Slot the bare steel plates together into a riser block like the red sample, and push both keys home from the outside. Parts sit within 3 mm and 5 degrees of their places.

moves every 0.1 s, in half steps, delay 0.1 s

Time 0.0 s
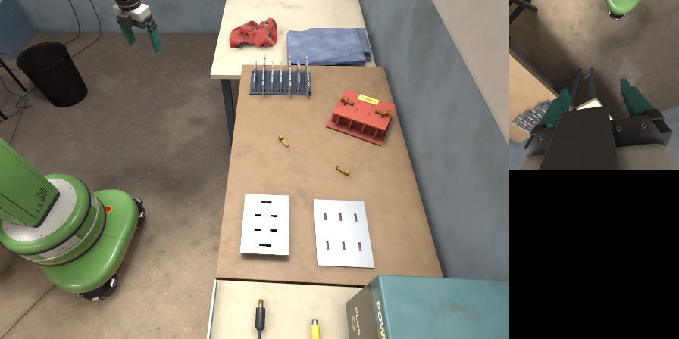C556 R405649469499600501409499542094e323589472

hold
B501500500
B505501500
B511501500
B517502500
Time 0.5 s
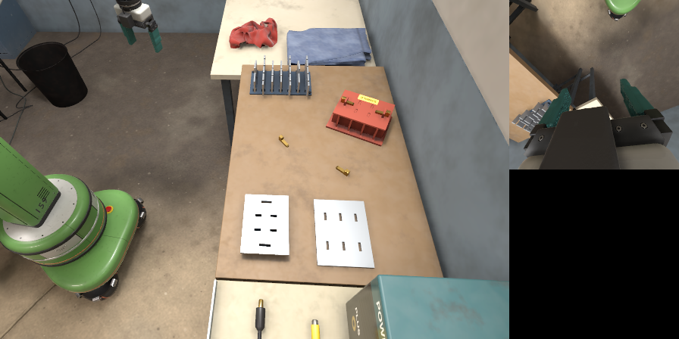C556 R406649469500600502409499542094e324589472

B522503500
B526504500
B530504500
B534504499
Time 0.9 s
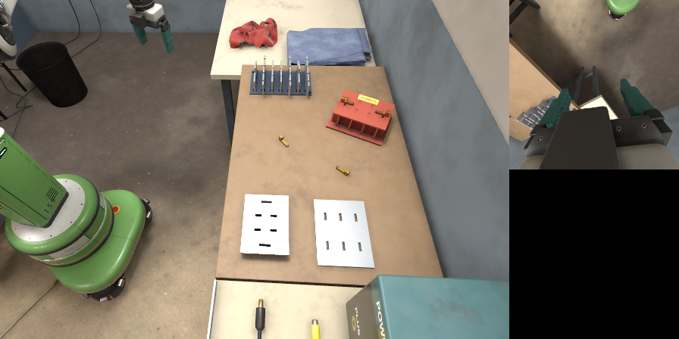C556 R417649468500600502409499542094e333589471

B537504499
B540505500
B542506500
B544506500
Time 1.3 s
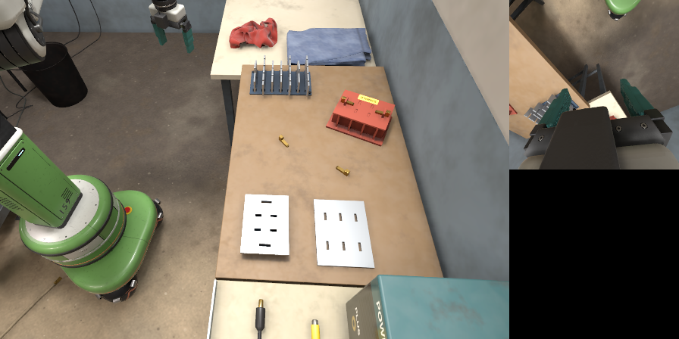C556 R434649467500600502409499542094e349589470

B545506500
B544505499
B543505499
B542505500
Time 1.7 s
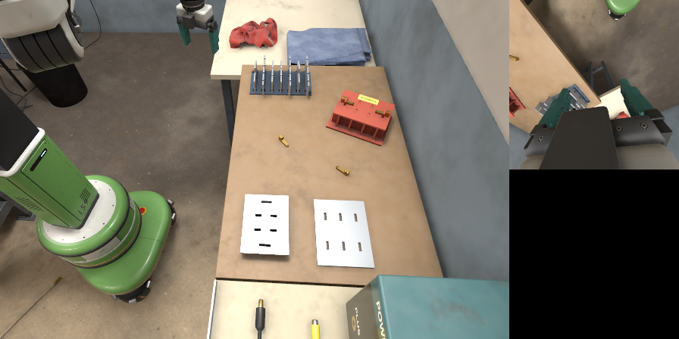C556 R454649466499600502409499542094e369589469

B541505500
B538505500
B534505500
B531504499
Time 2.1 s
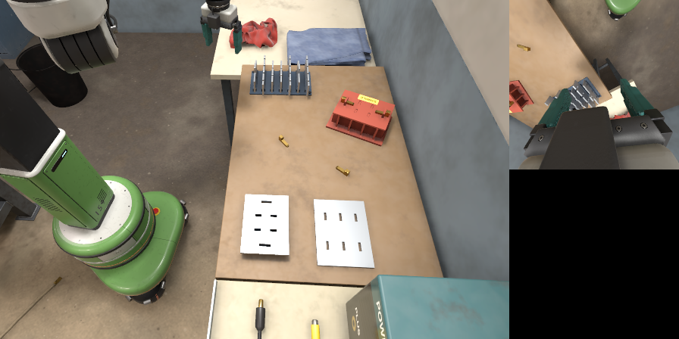C556 R471649465499600502409499542094e387589468

B527503499
B522503500
B516502500
B511502500
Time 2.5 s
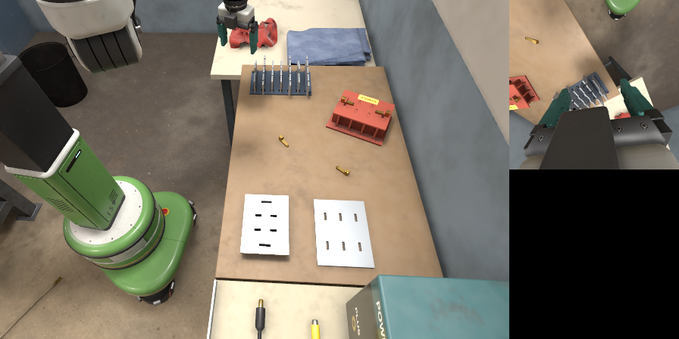C556 R482649464499600502409499542094e399589468

B506501500
hold
hold
hold
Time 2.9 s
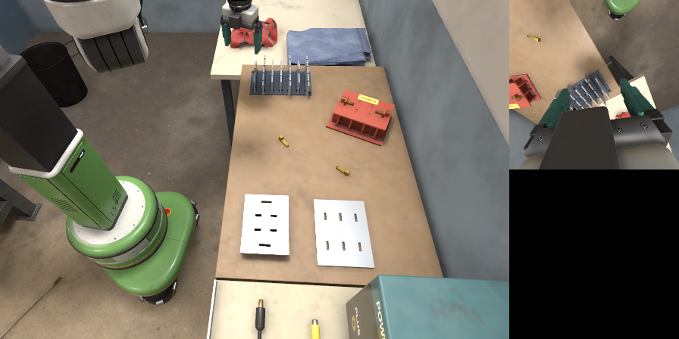C556 R484649464499600502409499542094e402589468

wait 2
R500498500500500500460
R500496500500500500460
R500496500500500500460
hold
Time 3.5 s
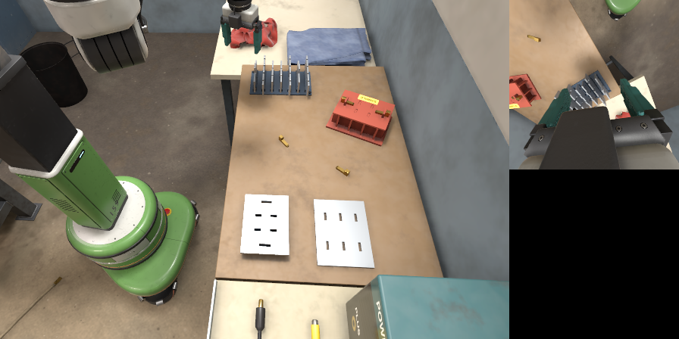C556 R484649464499600502409499542094e402589468

hold
R500500500500500500460
R500500500500500500460
R500500500500500500460
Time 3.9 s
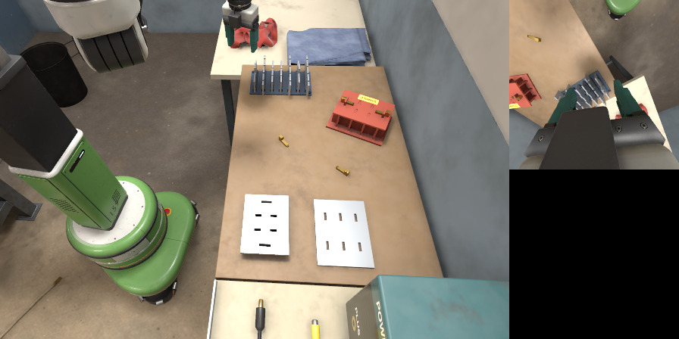C556 R484649464499600501409499542067e402589468

R500498500500500500463
hold
hold
hold
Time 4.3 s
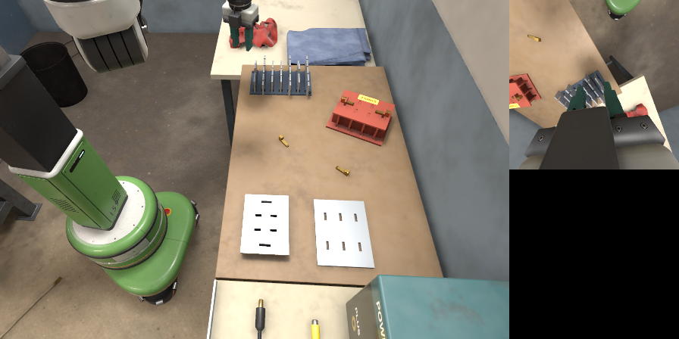C556 R484649464499600501409499542031e402589468

hold
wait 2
R502500500500498500500
R506500504502494498500
R512500508504488498500
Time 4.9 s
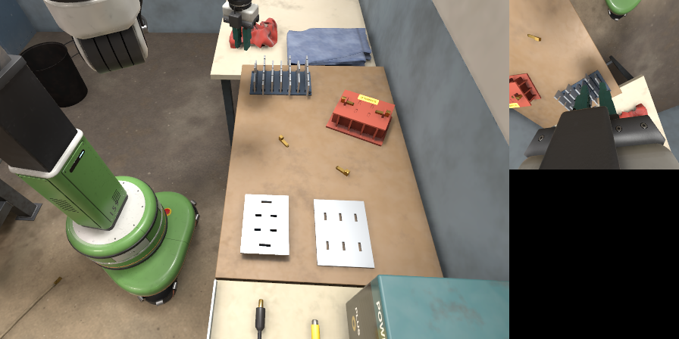C556 R485649464499600502409499541021e403589468

R516500510504482498500
R520500513504478496500
R523500517504474494500e514516502
R529500521506468494500e518516505
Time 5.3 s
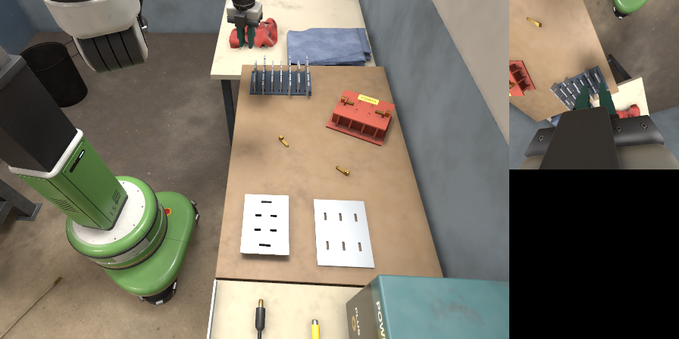C556 R488649467502600505404500529021e405589468

R535502523506464492500e526516505
R539500525506460492500e530518505
R541500527506456490500
R543502529506452488500
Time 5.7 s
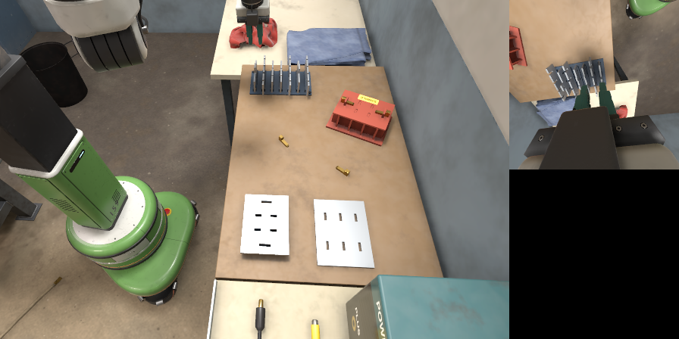C556 R496649472505599510400505502021e410593469

R545502529506448486500
R547500529506444486500
R551502530506440484500e540522503
R551502530505438482500e542526501
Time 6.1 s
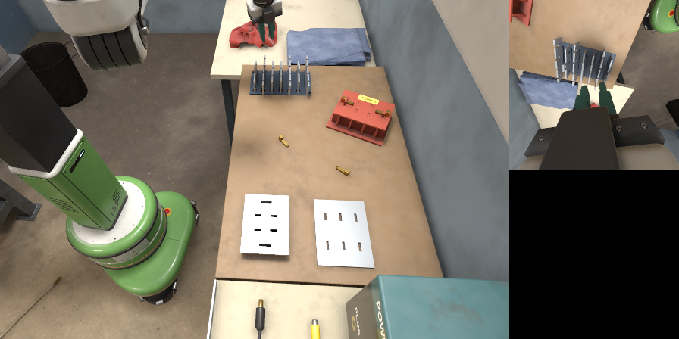C556 R506649478509598517408515464021e417596470

R551504530503436482500e544528499
R551504530503434480500e542520499
R551508528503432480500e544522497
R551508526501430478500
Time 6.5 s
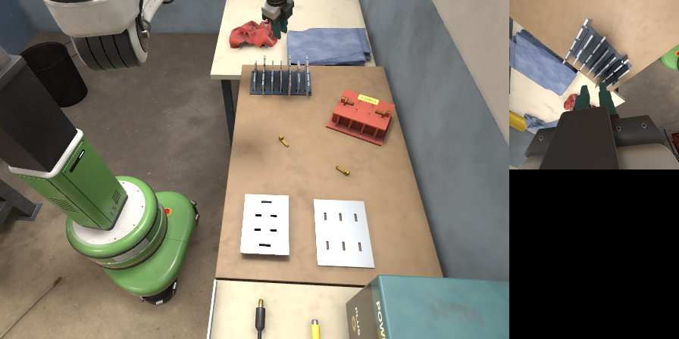C556 R517650484513596524437526427021e426601470

R549510524499430478500
R547512523499430478500
R545512523499430478500
R541516519499430478500
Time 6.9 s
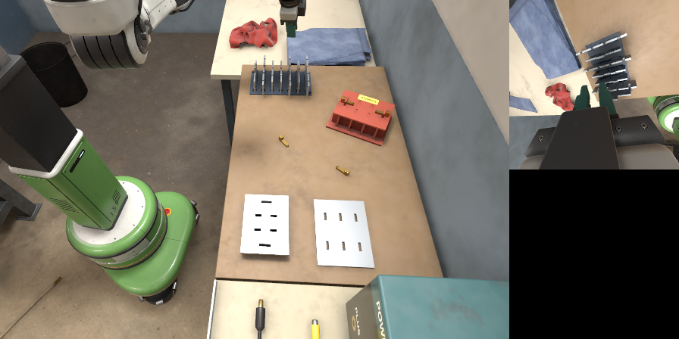C556 R527653489514595530485532406021e436606469

R539518517499430476500
R538520513497432476500e540518489
R536522511497434478500
R532524511499436480500
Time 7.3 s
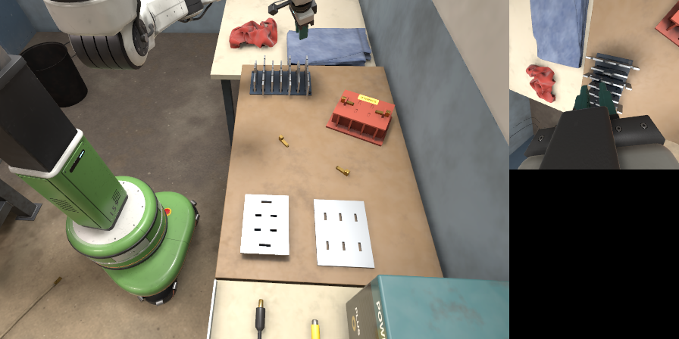C556 R535657493513593534537527411021e445611466

R528526507499438480500
R524524505499442480500
R522524505499446482500
R520526503498448484500e530514485
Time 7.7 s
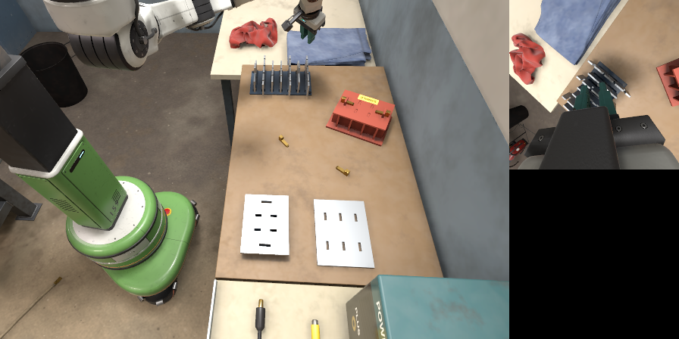C556 R541662494510592538575518436021e452616463

R518526501498452484500e526512487
R516524500500456486500
R512522500500460488500
R510520498500464490500
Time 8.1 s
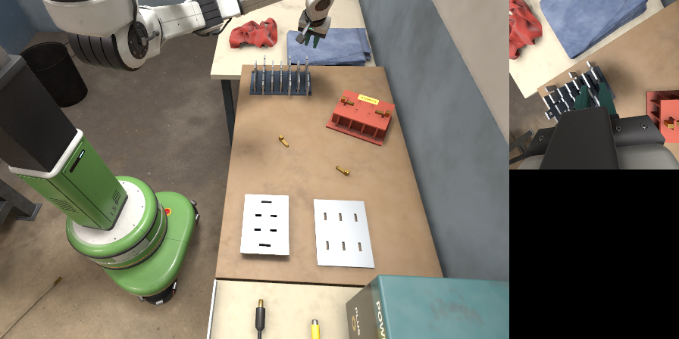C556 R545668495506591540593509465021e458619460

R508518498500468490500
R506516498500474492500
R504514498500478492500
R504510498500484494500
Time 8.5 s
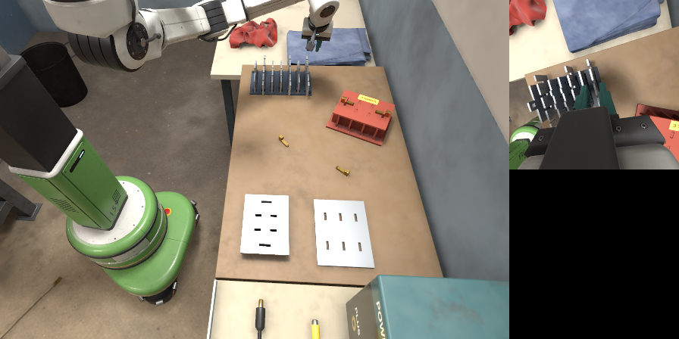C556 R547672494503591541599503486021e462622457

R502506498500488496500
hold
R500502498
hold
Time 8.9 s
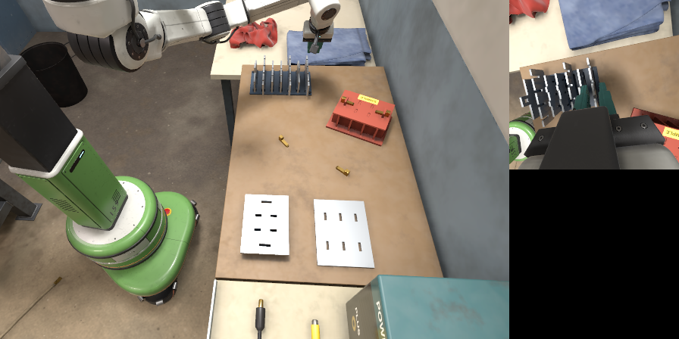C556 R547673494503591541600500494021e463623456

R500500500
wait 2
R492516494502498500500e492506500
R486538490e486518498
R486568490500498500500e486532490
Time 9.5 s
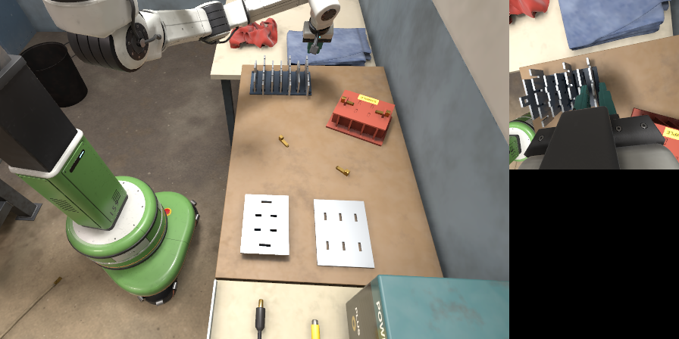C556 R547674494502591542600500494021e463623456

R490586492e493538482
R494584494
R498568496
R498548500
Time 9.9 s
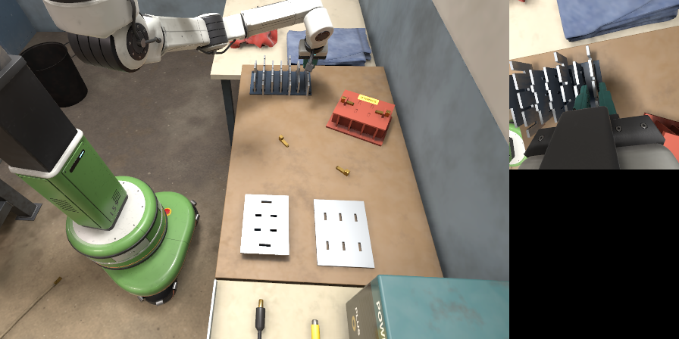C556 R544690492502591542600500495021e461630453

R498532500
R498514500
R500504500
hold
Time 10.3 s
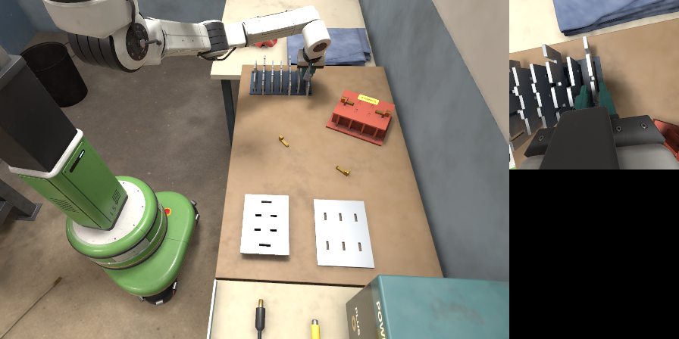C556 R544698492502591542600500495021e462633450

hold
R500498500500500500480
hold
hold
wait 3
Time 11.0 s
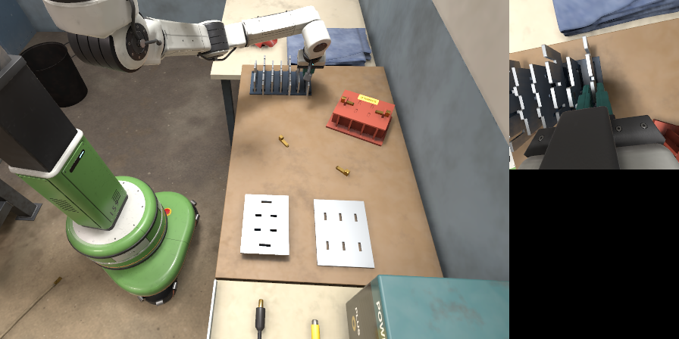C556 R544698492502591542600500495008e462633450

hold
hold
R500488498
R500466498
R502430494500504498500
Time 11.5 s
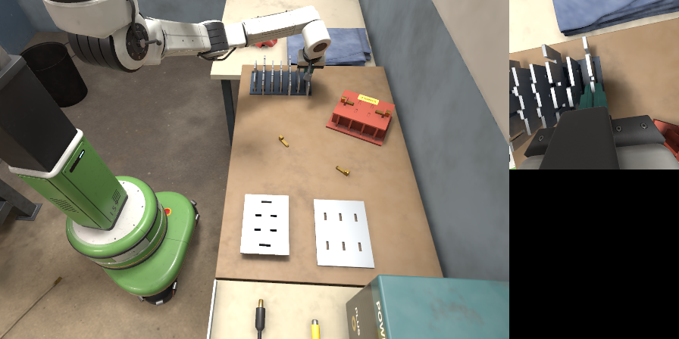C556 R544698492502591541600500495006e462633451

R502398484502510498500e483468527
R507388460502522500500e479464529
R514394432500538502500e481472523
R521422409500552500500e482486513
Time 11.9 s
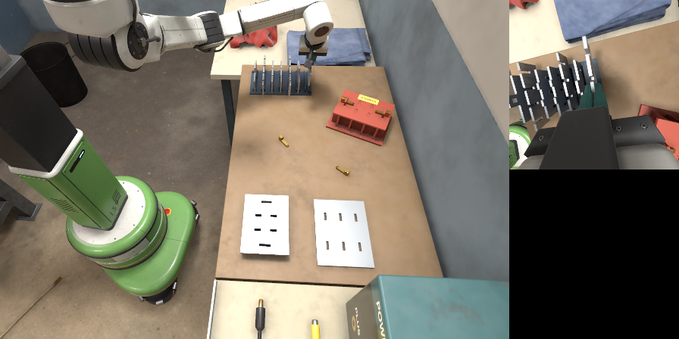C556 R545680488506591542599500487006e458628455

R523454395500560500500e482500505
R524486385500566500500e486510500
R524504381500566500500e490516496
R522510381500566500500e496516492
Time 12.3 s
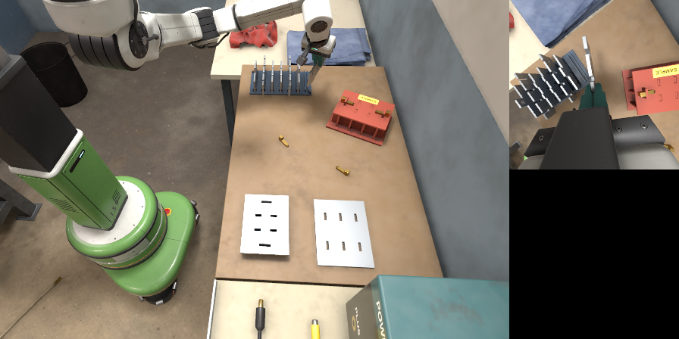C556 R549669467522591536585500448006e455627457

R524514379500566500500e502512492
R522514381500568500500
R522514381500566500500
R520514381500566500500
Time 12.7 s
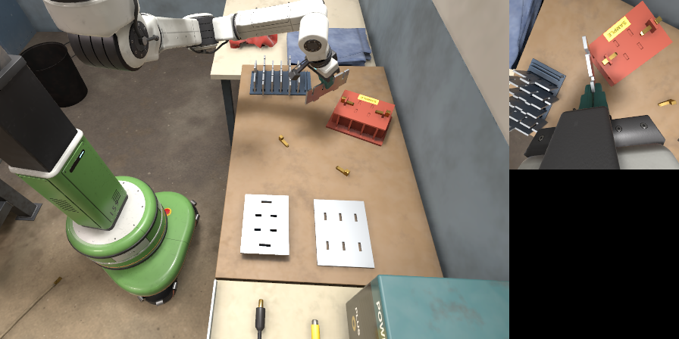C556 R554672442536591522551500414006e455630455

R520514379500566500500e526502489
R518512378500566500500e532498489
R518512380500566500500e538498485
R518514380500566500500e545500479
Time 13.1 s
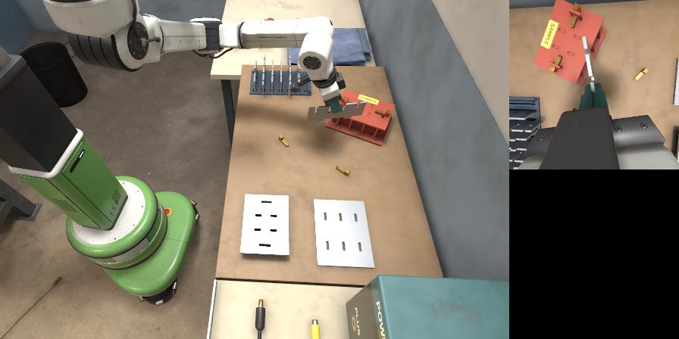C556 R558676417542591503506501400006e460631452

R516514382500566500500e549498476
R516512382500564500500e555496472
R514512382500564500500e559496466
R514512382500566500500e563496460
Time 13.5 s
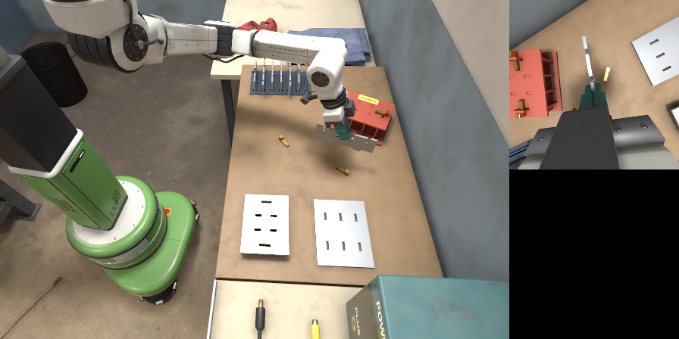C556 R562679392538591483459501409006e470631447

R514512382500566498500e565496454
R514512382500566500500e568496446
R512512384500566500500e570496436
R512514386500564500500e570494428
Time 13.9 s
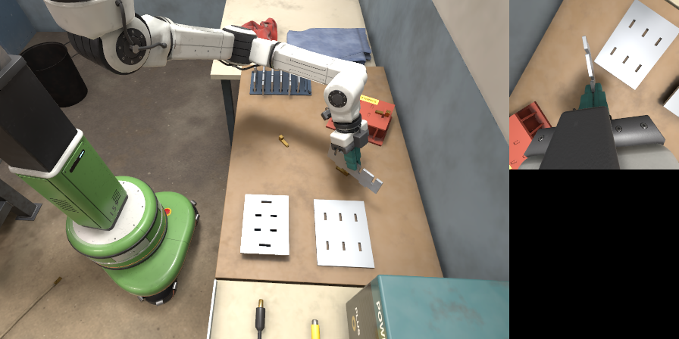C556 R564683367525591468421500439006e485630437

R512518386500564498500e569492420
R511524390498562498500e565494412
R509532400498558500500
R506536424500544500500
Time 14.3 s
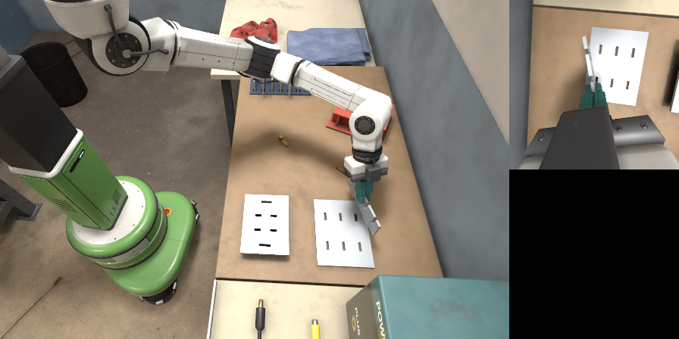C556 R567688343508591460402500481006e499629420

R503536456500526498500
R502526484500512498500
hold
hold
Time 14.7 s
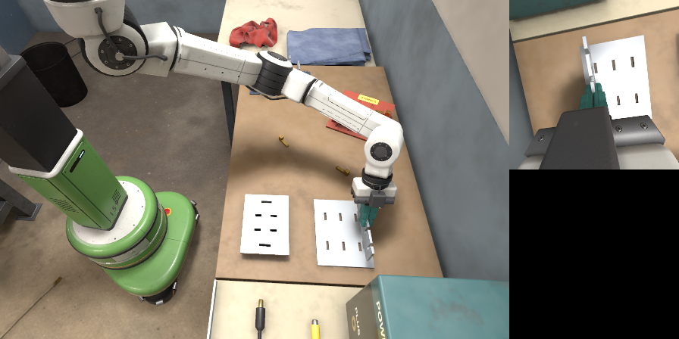C556 R568695332499591459400500504006e504631407

R498496502
hold
hold
R496498500500502502500
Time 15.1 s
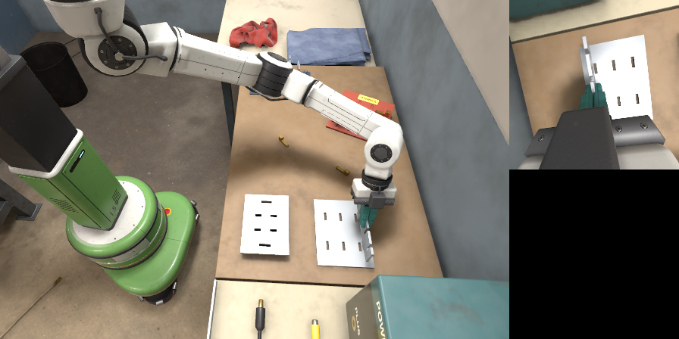C556 R568695331499591459400501504006e504631407

R492500502
R492500502
R496500502
R498504500
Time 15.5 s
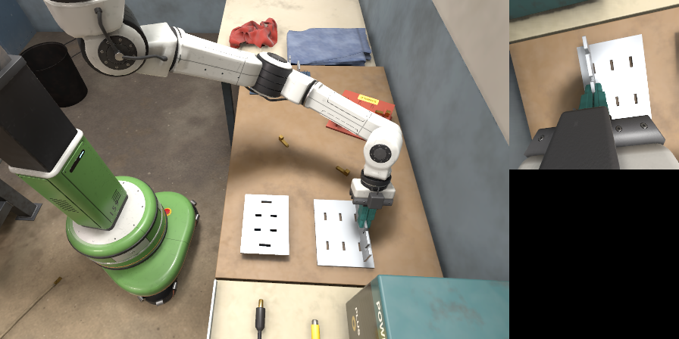C556 R566696332498591459400500505006e504631407

R498508500
R496506500
R496500500
R494498502
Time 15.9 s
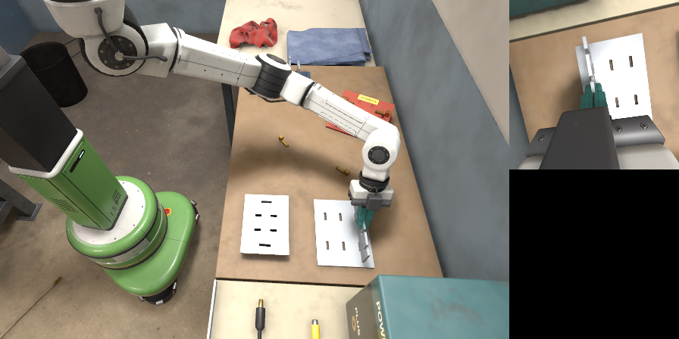C556 R566698331497591459400500505006e504632407

R494498502
R496504500
R500510500
R500510500
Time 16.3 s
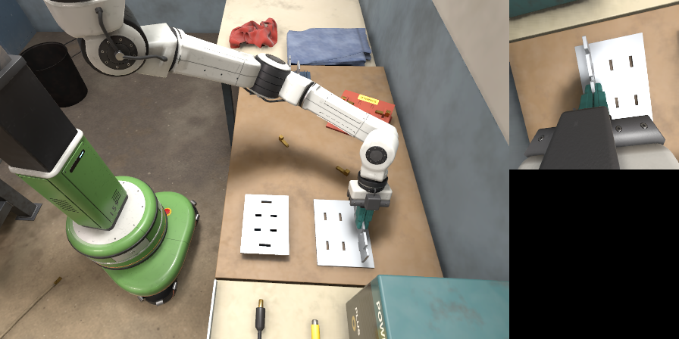C556 R566698332498591459400501505006e503633407

hold
hold
R500496500
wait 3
R500500500500500500514
hold
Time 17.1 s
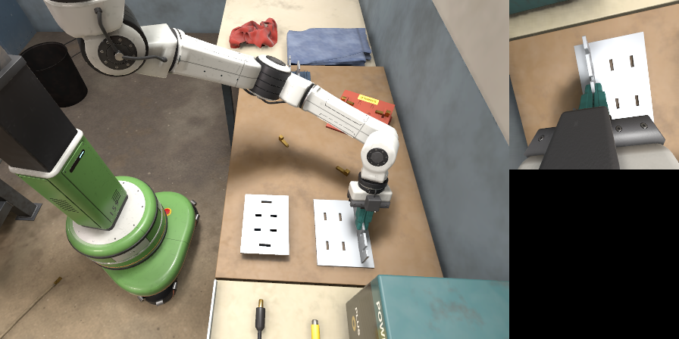C556 R566699331497591459400500505006e503633406

hold
hold
hold
hold
R500492500
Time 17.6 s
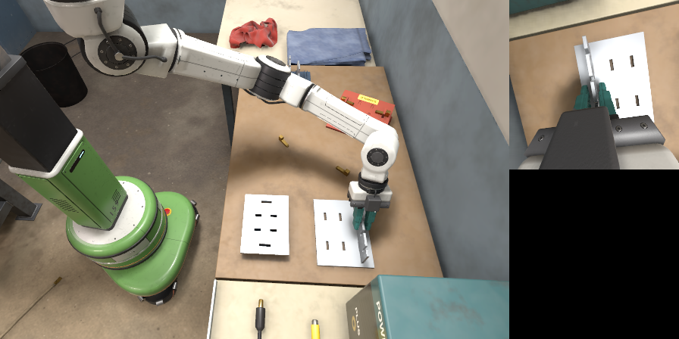C556 R566699331498591459400500505020e503633406

R500472500
R500446502
R500414502
R498402514500492500500e507460538
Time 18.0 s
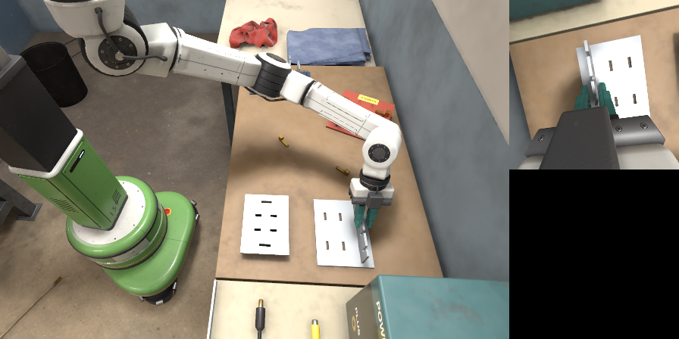C556 R566694332498591459400500505020e504631408

R491420548500472500500e484472568
R483452582500454502500e455494589
R479480603498442502500e433514594
R477494609498438502500e423518590
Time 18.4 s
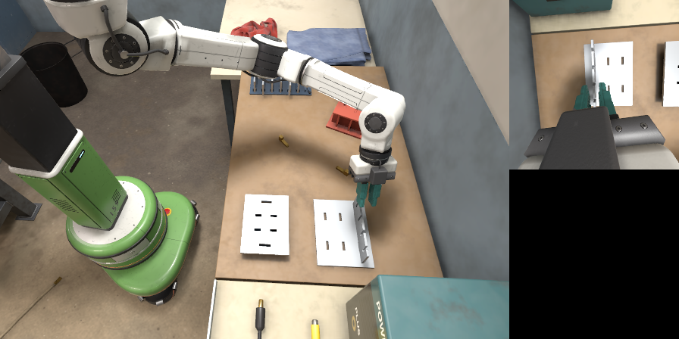C556 R564678341505591459401500487020e501626421

R476498613500436502500e419516582
R476500613502434502500e420514572
R476500613500434502500e420514562
R476500615500436502500e420512554
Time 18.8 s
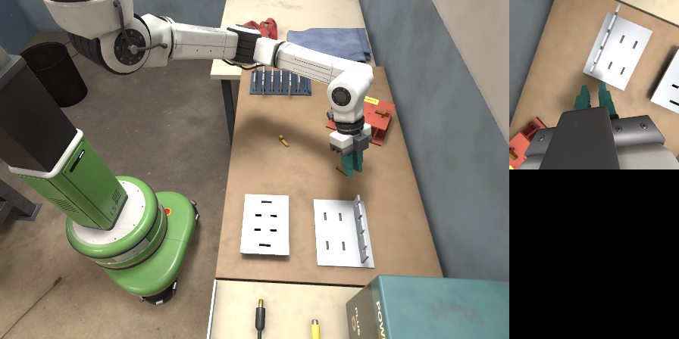C556 R560677364523591465417499444020e484629438

R476498617500436502500e421510546
R476498617500436502500e425510538
R476500615500436502500e429510532
R474500617502436502500e433508526
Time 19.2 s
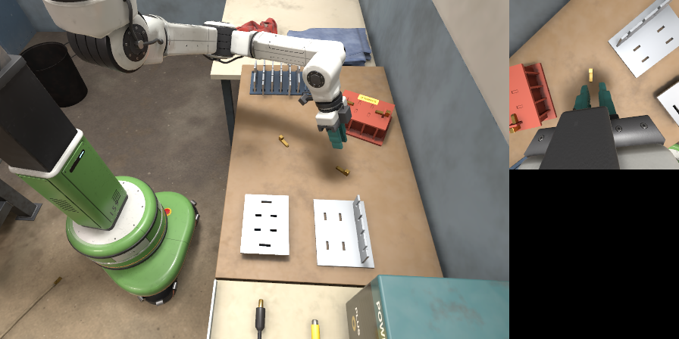C556 R555677389535591479452498412020e467632449

R472498617502434500500e435508520
R472498617502434500500e441508516
R472500617500436502500e448506512
R470500617500436502500e454504509
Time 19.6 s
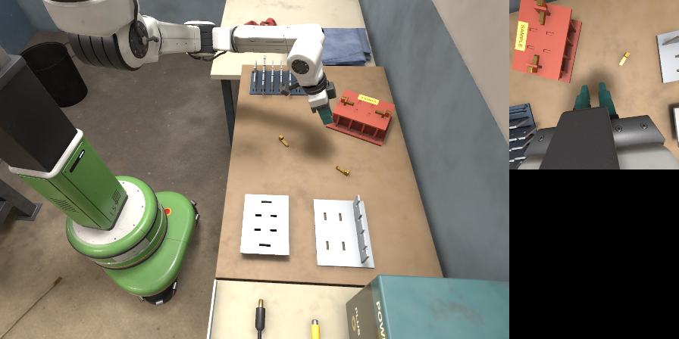C556 R549677414541591498498499400020e453634453

R470498617500436502500e460504507
R470498617500436502500e468504505
R468498617502434502500e474502505
R466498617502434500500e480500503
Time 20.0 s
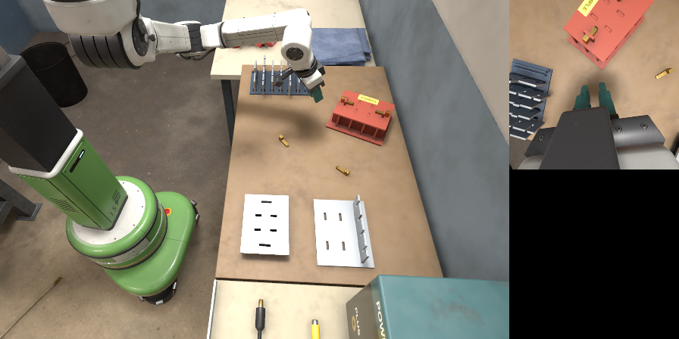C556 R544677438536592515543498410020e444635455

R466500615502436500500e486498504
R466500615500436502500e494494504
R466498615500436502500e502490506
R466498613500436500500e506488506
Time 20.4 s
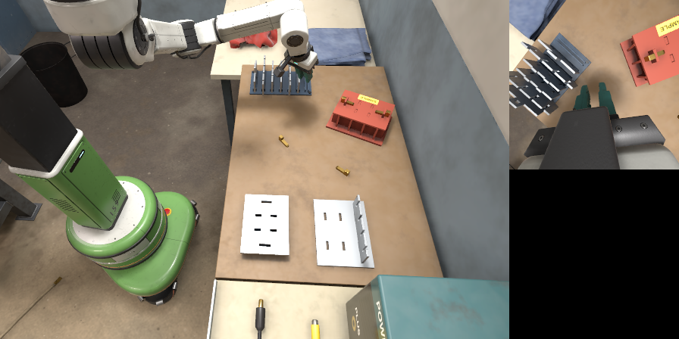C556 R537677463524592531580499440020e441635456

R466498613502434500500e512486506
R469512603502440502500e518490505
R476548577502456502500e516506495
R484578550500472500500e510522484
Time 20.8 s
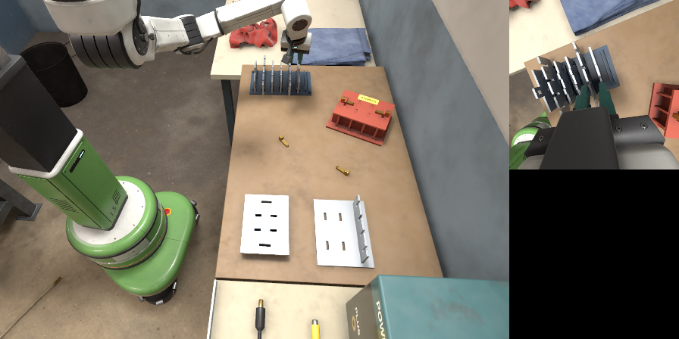C556 R530677487508592538598499482020e443632457

R493588522500486500500e507530478
R498580504e505528480
R500558496
R500536498
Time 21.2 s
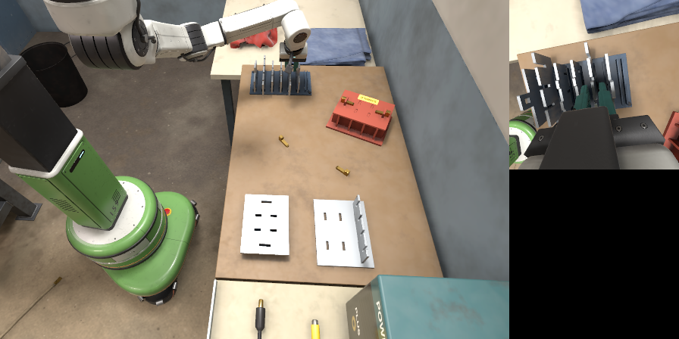C556 R528694493502592539600500496020e445637453

hold
R500504498
hold
hold
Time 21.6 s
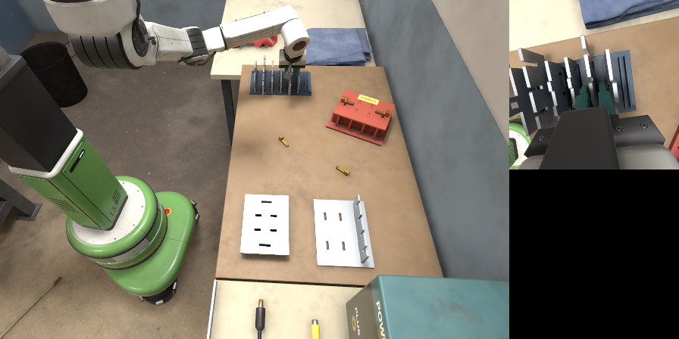C556 R528699493502592539600500495020e445639452

R498496500
R496492500502502498480
hold
hold
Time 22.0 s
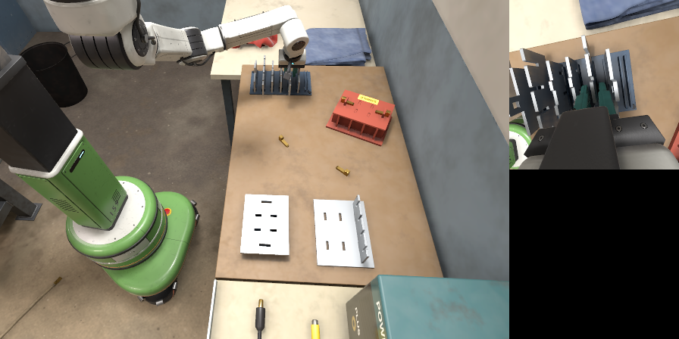C556 R527698493503592540600499494020e444639452

hold
hold
R500498498
hold
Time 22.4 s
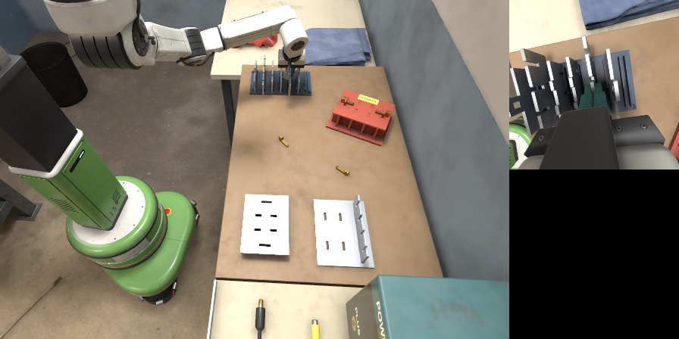C556 R527698493503592540600499494006e444639452

hold
R500494500
R500474500
R500448500
R502412494500502500500e497466524
